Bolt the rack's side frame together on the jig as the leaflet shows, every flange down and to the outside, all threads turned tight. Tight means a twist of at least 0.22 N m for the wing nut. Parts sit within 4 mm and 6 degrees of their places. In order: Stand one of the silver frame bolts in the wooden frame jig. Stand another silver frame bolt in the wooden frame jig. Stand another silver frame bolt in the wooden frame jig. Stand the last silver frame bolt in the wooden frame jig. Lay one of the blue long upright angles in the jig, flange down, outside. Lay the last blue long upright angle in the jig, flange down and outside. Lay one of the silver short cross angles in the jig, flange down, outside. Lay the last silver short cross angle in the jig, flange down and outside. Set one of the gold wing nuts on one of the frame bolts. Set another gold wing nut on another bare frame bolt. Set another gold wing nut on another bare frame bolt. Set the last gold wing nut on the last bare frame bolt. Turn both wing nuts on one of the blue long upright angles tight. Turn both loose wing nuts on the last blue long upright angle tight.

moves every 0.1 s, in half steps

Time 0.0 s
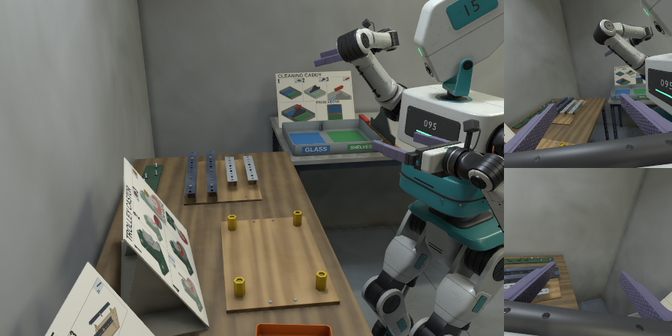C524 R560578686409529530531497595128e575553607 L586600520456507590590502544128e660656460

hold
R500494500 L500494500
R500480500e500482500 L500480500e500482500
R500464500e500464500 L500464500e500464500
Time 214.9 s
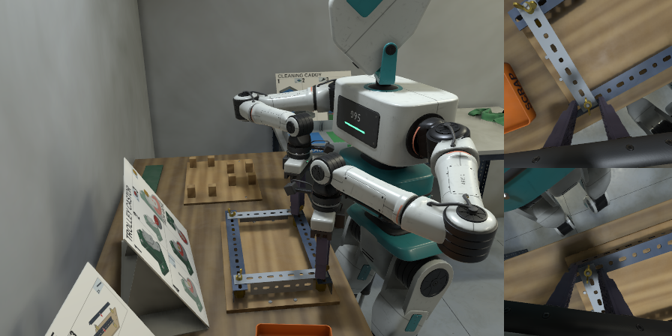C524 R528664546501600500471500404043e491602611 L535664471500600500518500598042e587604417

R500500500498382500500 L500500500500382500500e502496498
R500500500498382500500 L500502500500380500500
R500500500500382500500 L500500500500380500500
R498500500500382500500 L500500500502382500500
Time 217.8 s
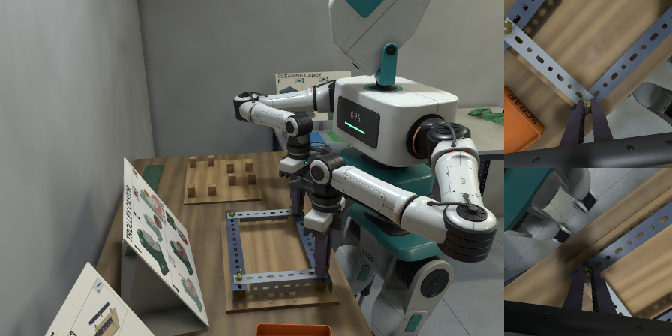C524 R529665546501600500429501430014e491603611 L535665471500600500563500578013e587604417

R498500500500618502500 L498500500500618502500e504490498
R498500500502620502500 L498500502500620500500
R498500500502620500500 L498500502500620500500
R498500500500618500500 L498500502500618500500
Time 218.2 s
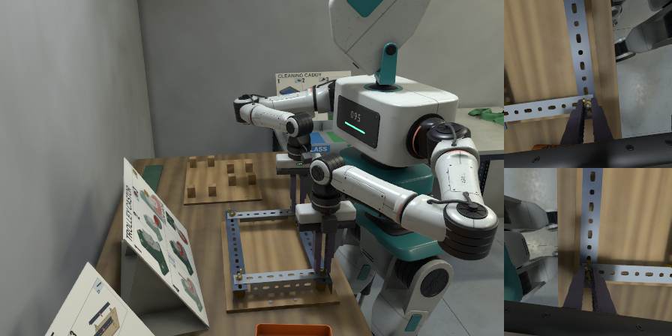C524 R528665546501600500401501512014e491605611 L535665471500600500600500500013e587603417

R498500500500618500500e500504504 L498500502500618500500
R498500500500620502500 L500502502502620500500
R500500500500620502500 L500502502502620500500
R500500500500618500500 L500500502500618500500
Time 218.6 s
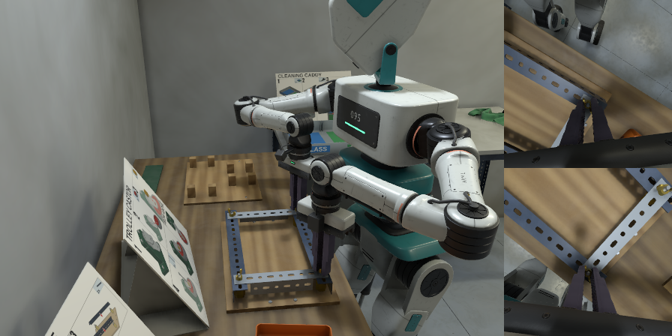C524 R528665546500600500447500585014e492606611 L535665471500600500562500422013e587602417

R500500500500618500500 L500500502500618500500e500490498
R500500500502620500500 L500502502500620500500
R500500500500620500500 L500502500500620500500
R500500500500618500500e500504502 L500502500500620500500
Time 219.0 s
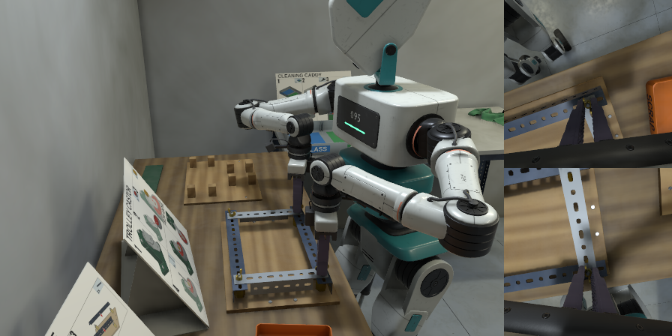C524 R528665546500600499533500594014e492609611 L535665471500600500478500403013e587601417

R500500500500610500529 L500502500500610500530
R500500500502570500500 L500500500500568500500
L500500500500524500500
hold
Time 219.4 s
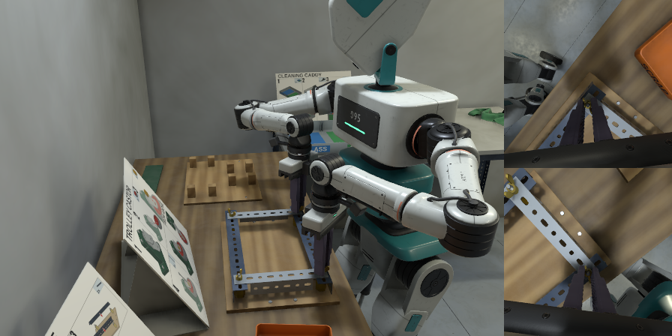C524 R528665546500600500569500573022e492610611 L535665471500600500440500420017e587601417

hold
L500500500500500500500
R500500500500492500500 L500500500500492500500
R500500500498450500500 L500500500500450500500
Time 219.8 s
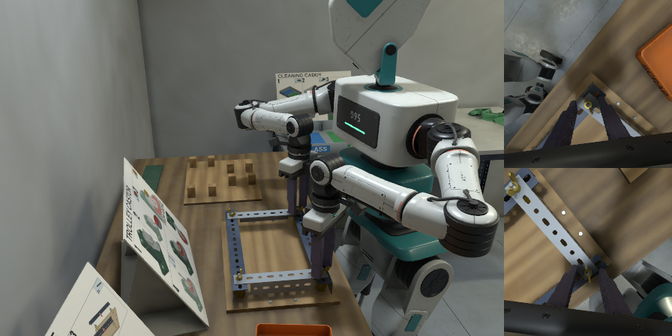C524 R528665546500600500563500577043e492609611 L535665471500600500446500416043e587601417

R500500500498406500500 L500500500500406500500
R500500500500386500500 L500500500500386500500
R500500500500382500500 L500500500500382500500e500500500
R500500500500382500500 L500500500502382500500
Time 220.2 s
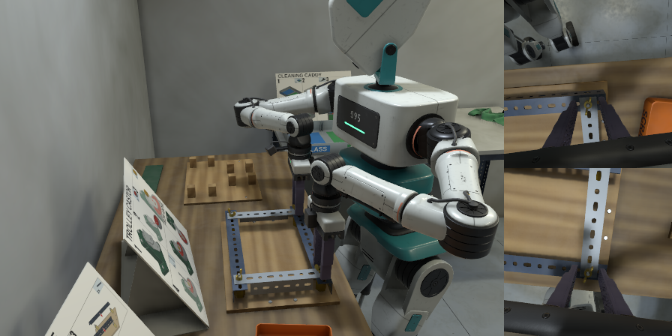C524 R528665546500600500484500599043e492608611 L535665471500600500527500404043e587602417

R500500500500382500500 L500500500502382500500
R500500500500380500500 L500500500500380498500
R500500500498380500500 L500500500500380498500
R500500500498382500500 L500500500500382500500e500498500
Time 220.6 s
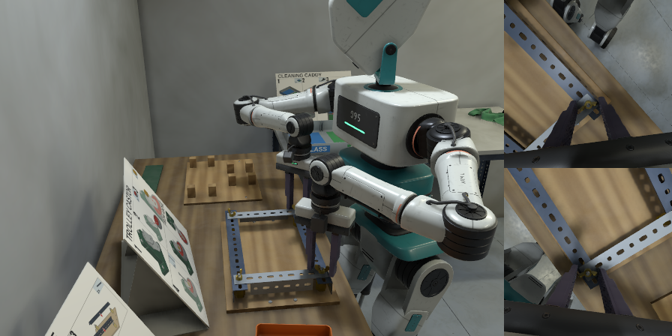C524 R528665546500600500413500549043e491606611 L535665471500600500592500462043e587603417

R500500500500382500500 L500500500500382500500
R500500500500382500500 L500500500500382500500
R498500500500382500500 L500500500500382500500
R500500500500382500500e498486500 L500500500500380500500
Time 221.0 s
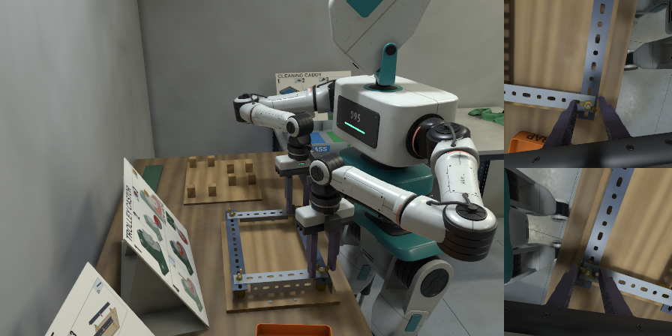C524 R528665546500600500407500463043e491604611 L535665471500600500588500548043e587603417

R500500500500382500500 L500500500500380500500
R500500500500380500500 L500500500500382500500e500498500
R500500500500380500500 L500500500500382500500
R500500500500382500500 L500500500500382500500
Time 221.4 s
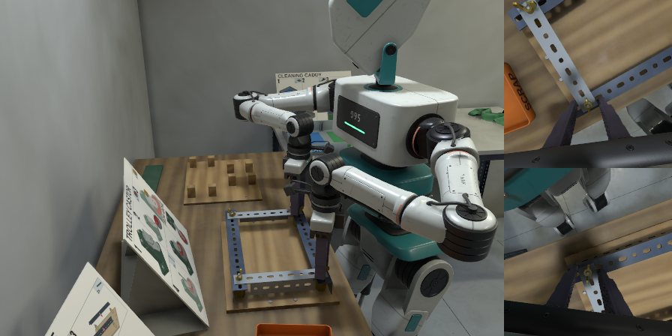C524 R528665546500600500472500404043e491602611 L535665471500600500517500598043e587604417

R500500500500382500500 L500502500500382500500
R500500500500382500500 L500500500500382500500
R500500500500382500500 L500500500500382500500
R500500500500382500500 L500500500500382500500e500498500
